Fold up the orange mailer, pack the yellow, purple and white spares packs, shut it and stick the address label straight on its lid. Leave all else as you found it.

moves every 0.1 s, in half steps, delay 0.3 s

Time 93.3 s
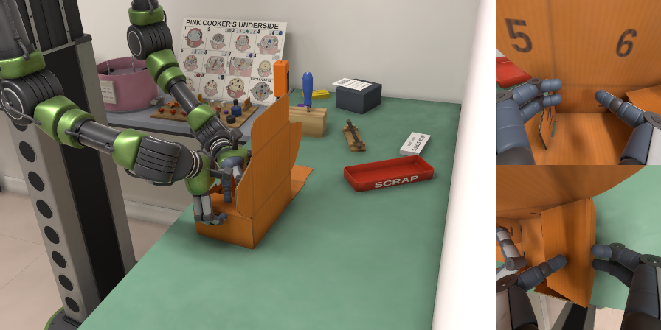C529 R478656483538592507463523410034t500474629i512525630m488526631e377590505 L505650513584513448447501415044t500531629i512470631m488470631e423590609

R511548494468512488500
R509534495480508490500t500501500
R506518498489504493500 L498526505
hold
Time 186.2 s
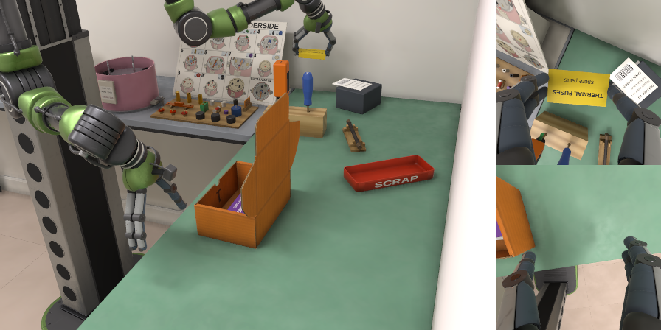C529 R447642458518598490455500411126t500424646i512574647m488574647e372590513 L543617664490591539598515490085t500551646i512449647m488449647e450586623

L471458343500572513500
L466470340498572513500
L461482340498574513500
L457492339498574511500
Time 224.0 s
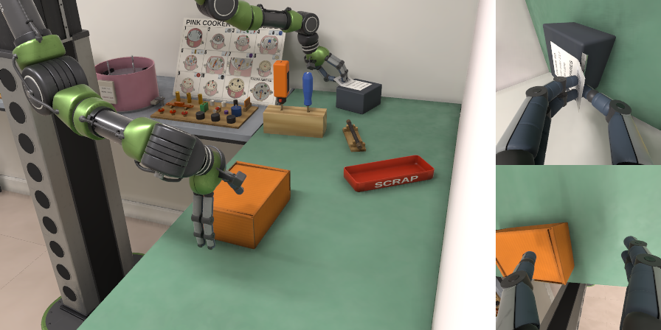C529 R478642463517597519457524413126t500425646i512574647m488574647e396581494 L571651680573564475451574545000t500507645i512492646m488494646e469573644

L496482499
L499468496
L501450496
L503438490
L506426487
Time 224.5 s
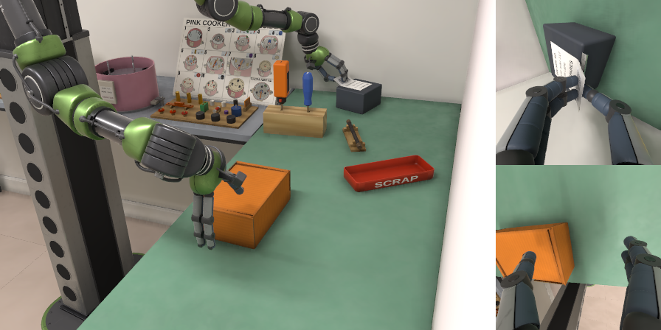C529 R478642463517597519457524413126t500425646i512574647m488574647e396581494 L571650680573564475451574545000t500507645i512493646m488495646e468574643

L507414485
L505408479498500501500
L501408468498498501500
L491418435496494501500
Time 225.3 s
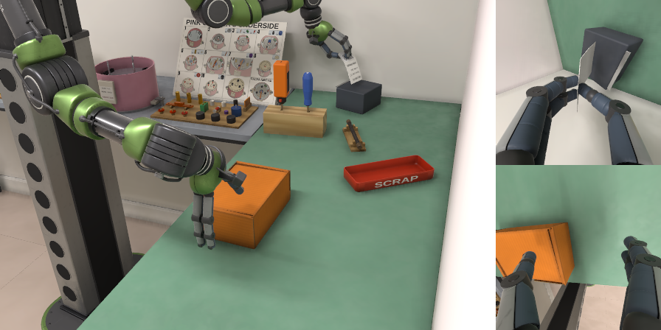C529 R478642463517597519457524413126t500425646i512574647m488574647e396581494 L572625671573564476449574543000t500506644i512493646m488495646e462579636

L451454365501482497500
L447458364501484497500
L444462363501484497500
L442468364501486497500
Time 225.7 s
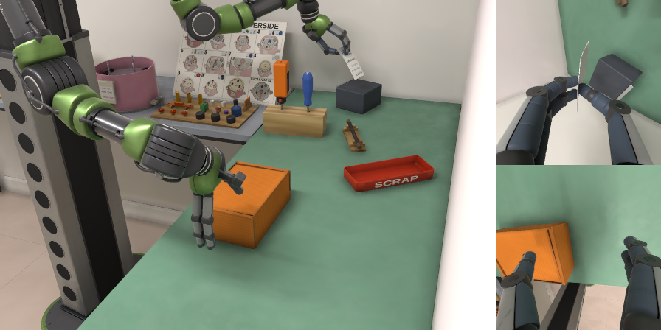C529 R478642463517597519457525413126t500425646i512574647m488574647e396581494 L566616649574565485443573537000t500506644i512493646m488495646e452585624

L442476364501490496500
L440482364499492496500
L438488363499494498500
L434494364499496498500
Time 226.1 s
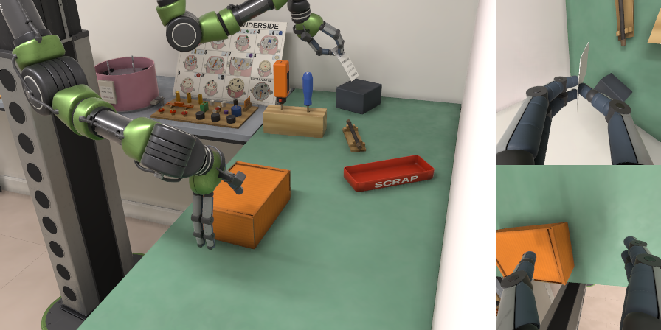C529 R478642463517597519457525413126t500425646i512574647m488574647e396581494 L557610626576564493441574533000t500506644i512493646m488495646e441589617

L433500367
L432504369501498497500
L430506370
L427508369
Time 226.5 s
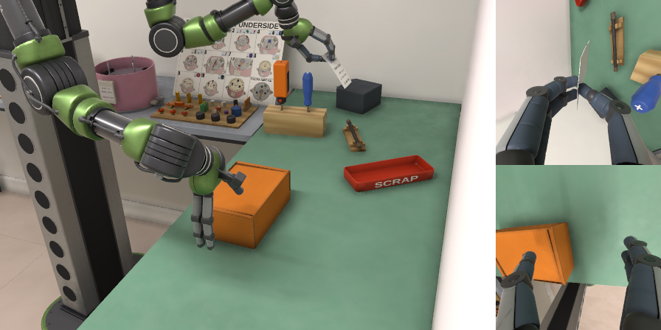C529 R478642463517597519457525413126t500425646i512574647m488574647e396581494 L546608602578563496441575530000t500506644i512493646m488495646e433590613

L425510370501500497500
L424512372
L424514372501500496500
L424514372500500494500
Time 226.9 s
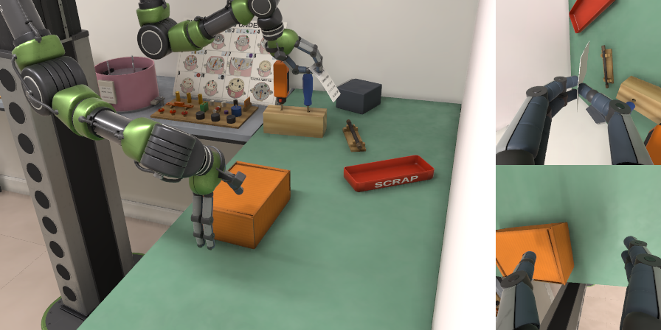C529 R478642463517597519457525413126t500425646i512574647m488574647e396581494 L535610580578562498441575530000t500506644i512493646m488495646e428590612

L424512372499500492500
L424510372499498492500
L424510372497498491500
L424510372494498489500
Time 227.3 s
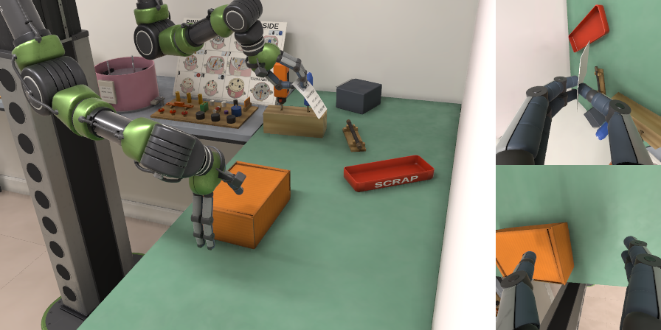C529 R478642463517597519457525413126t500425646i512574647m488574647e396581494 L522612558580560499444577531000t500506644i512493646m488495646e427590610

L422512373492498490500
L421516375492500490500
L418520379491500493500
L415530384492502495500
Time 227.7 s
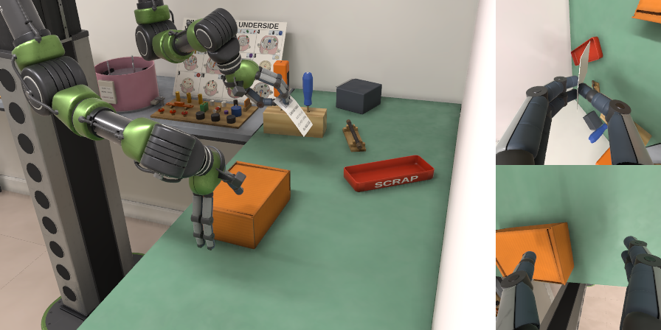C529 R478642463517597519457525413126t500425646i512574647m488574647e396581494 L509614536584555499448580529000t500506644i512493646m488495646e429589603

L414536393492504496500
L424538413493506498500
L441534436
L464524464
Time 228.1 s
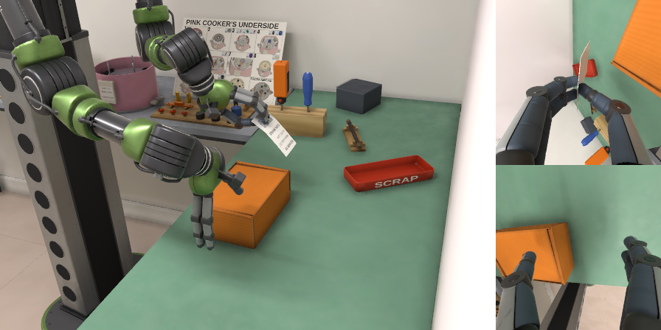C529 R478642463517597519457525413126t500425646i512574647m488574647e396581494 L496618515586550498452584525000t500506644i512493646m488495646e429587592

L482512485
hold
hold
hold
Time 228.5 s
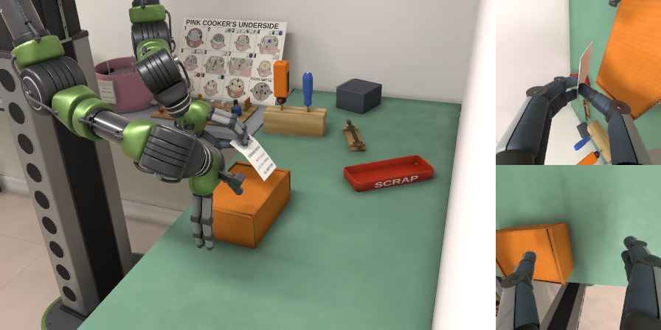C529 R478642462518597519458525413126t500425646i512574647m488574647e396581494 L487623505587550495453585524000t500506644i512493646m488495646e428586588

hold
hold
L504498505
hold
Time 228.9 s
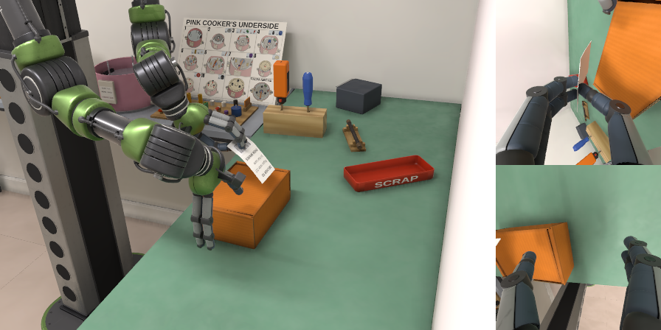C529 R478642463518597519458525413126t500425646i512574647m488574647e396581494 L486624504586550494452585524000t500506644i512493646m488495646e427586588

hold
hold
hold
L497520503502500506500
L494540506504500511500
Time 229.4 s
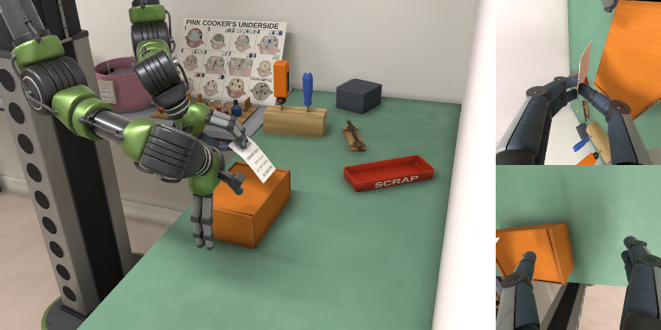C529 R478642463518597519457525413126t500425646i512574647m488574647e396581494 L487624505586550494452585524000t500506644i512493646m488495646e428586588

L488556509505500515500
R500500506 L483560511506500517500
R507502521502500499500 L479560512508500516500
R516506539506498498500 L478554514507500514500i500508497m500510495
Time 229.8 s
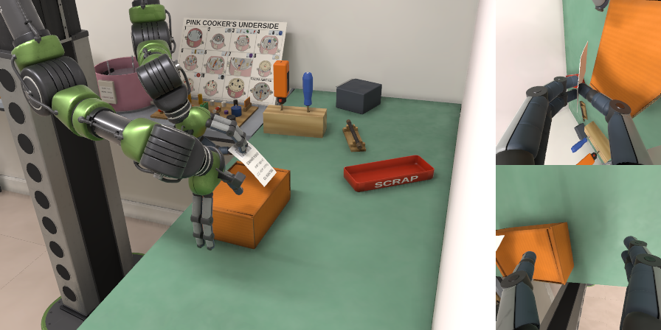C529 R478642463518597519458525413126t500425646i512574647m488574647e396581494 L486629505584554495448582525000t500506644i512493646m488495646e428586587

R529510564509498497500 L483538511504500511500
R538514582512498493500 L490520508
R538514582512500493500
R531512569511500494500
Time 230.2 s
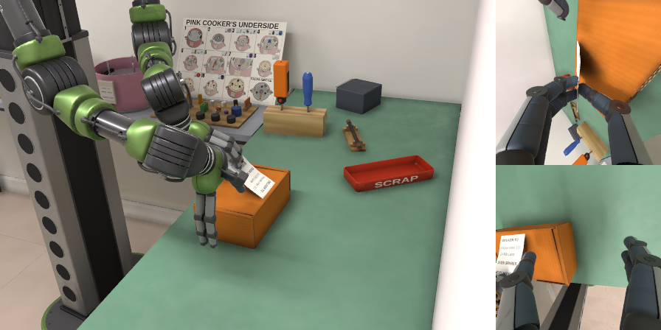C529 R480643468518596522458527413126t500425646i512574647m488574647e396582495 L482638507579561498442576529000t500507644i512493646m488495646e428586587

R520506544
hold
hold
hold
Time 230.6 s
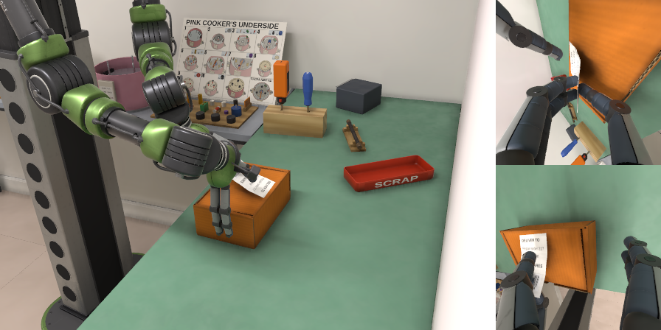C529 R486645480521594527460534415126t500425646i512574647m488574647e398582498 L482639507578562498441575529000t500507644i512493646m488495646e428586587

hold
hold
hold
R499496503
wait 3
L497508503501502502500
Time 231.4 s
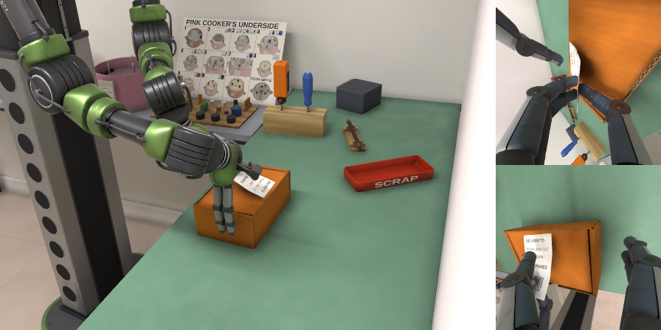C529 R486645480521594528460534415126t500425646i512574647m488574647e398582498 L482639507578562498441575529000t500507644i512493646m488495646e428586587

R498500505 L493518505501504504500
R491512512 L492526507504504505500
R485526518 L490528508505504507500
R478538523 L490528508503504508500
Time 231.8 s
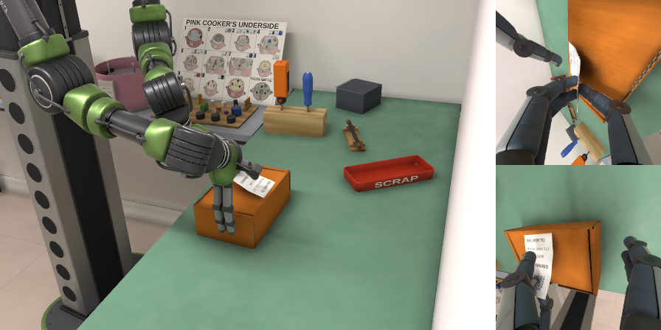C529 R486645480521594528460534415126t500425646i512574647m488574647e397582498 L482641507578563497440575530000t500507644i512493646m488495646e428586587

R478540523500498500500 L490526508503504508500
R483528519 L493518505
hold
hold
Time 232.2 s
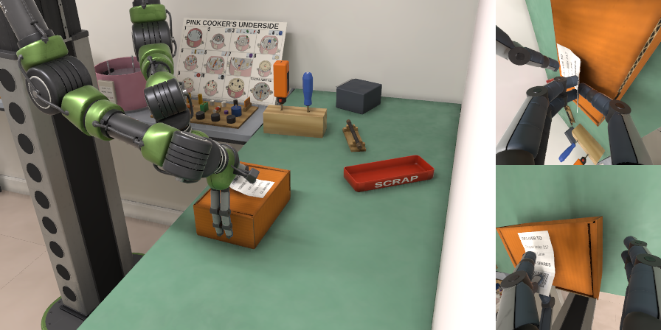C529 R484651483521594528460534415126t500425646i512574647m488574647e395583500 L480646508575566497438572533000t500507644i512493646m488495646e428586587

L499500503
hold
hold
R493502505500502500500 L497498503500502500500
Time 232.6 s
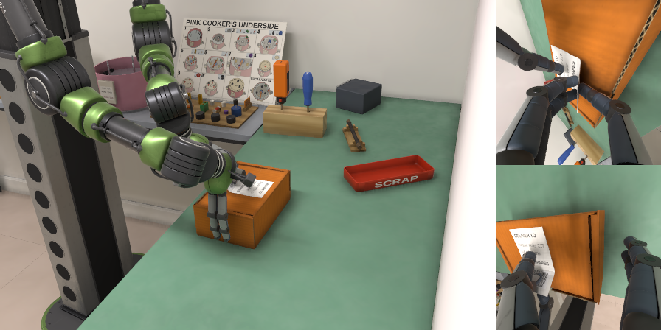C529 R483653484521594528460535415126t500425646i512574647m488574647e395584501 L480647508574567497438571533000t500507644i512493646m488495646e428586587

R489508506 L497500503500506500500
R489512506
R493516505
R497518503
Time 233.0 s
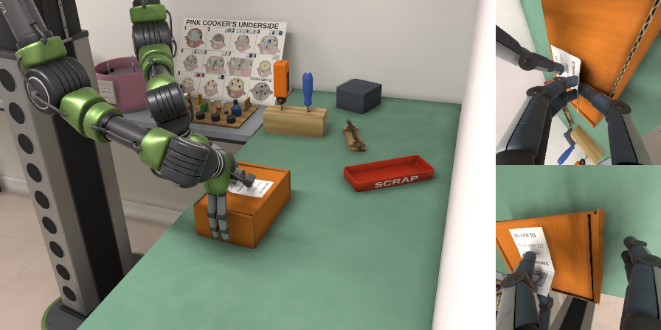C529 R482653485521594528460535415126t500425646i512574647m488574647e394584501 L480647508574567496438571534000t500507644i512493646m488495646e428586588

R499518503
R499514503
L498496501
hold
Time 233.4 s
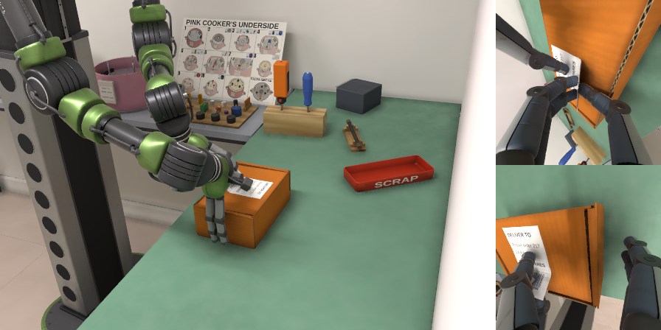C529 R481656485522593529460535415126t500423645i512574647m488574647e394584501 L479647508574567495439571535000t500507645i512494646m488495646e428586588

Rt500505502
hold
Rt500506503
R499506504t500506503 Lt500495498i500504499m500505498
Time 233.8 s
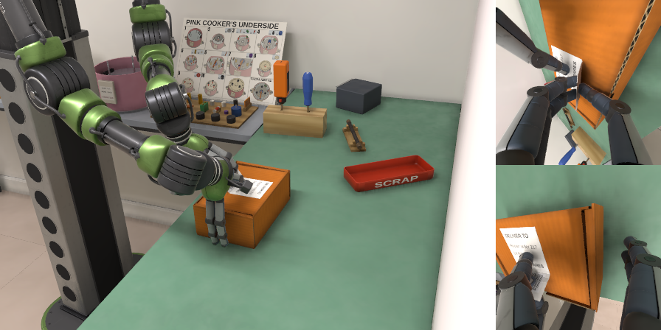C529 R481656485522593529460536416126t500422644i512574647m488574647e394584500 L479647508574567495439571535000t500507645i512494646m488495646e428586588

R499510504t500507503 L497494503t500499500i500500501m500501500
Lt500501500i500498500m500498500
Rt500508503 L497494503t500502500i500497500m500497500
Rt500509503 L499492503t500503499i500496499m500496499
L499490503t500507499i500492500m500491500
Rt500510504 L499490503t500512499i500489500m500488500
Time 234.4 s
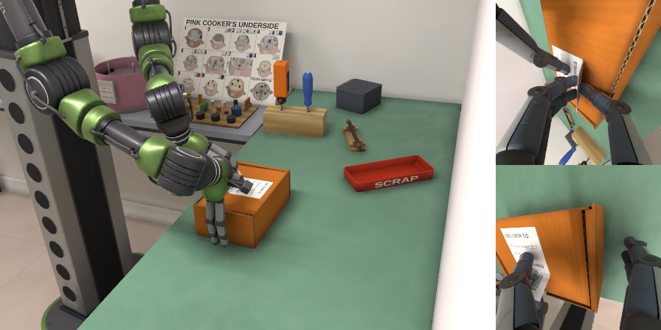C529 R481657485523593530460537416126t500422644i512574647m488574647e395584500 L479647508574567495439571535000t500509646i512493647m488494647e428586588

Rt500511505 L499490504t500511499
R497508503 L498490505t500508499
Rt500512505 L496490506t500506499
L492492507
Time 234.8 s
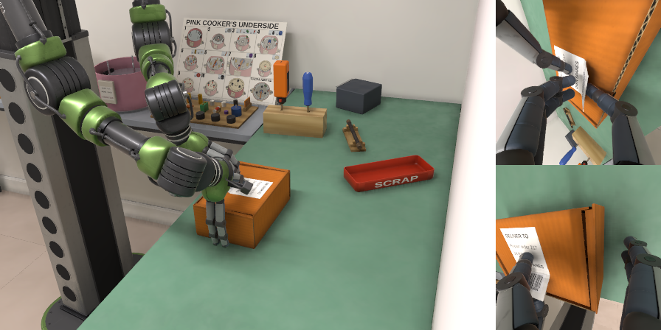C529 R482657485523593530461537416126t500422644i512574647m488574647e395584500 L480646508574567495439571535018t500519645i512484646m488484646e428586588

Rt500513505 L488494509
Rt500514505 L483496512t500500499
L479496514t500499500
Rt500515506 L478496514t500498500
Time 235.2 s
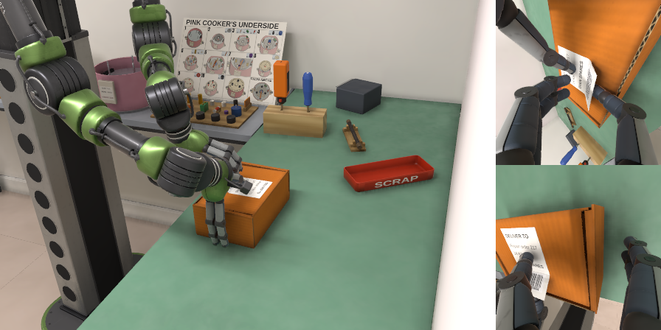C529 R481657485523592531461537416126t500422644i512574647m488574647e395584500 L480645508575566495439571535029t500526645i512480646m488480646e428586589

L479496514t500497500
Rt500515506 L478496514t500496499
Rt500516506 L477496513t500496499
Rt500517506 L475494513t500496499
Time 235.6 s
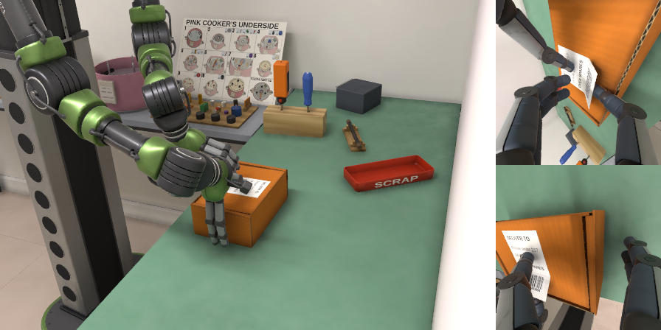C529 R481657486522592531462538416126t500422644i512574647m488574647e395584500 L478644509575566494439571535028t500526646i512480646m488480646e427587590

L476490515
Rt500518506 L475486518t500497499
L473482518t500497499
L476484515t500496499
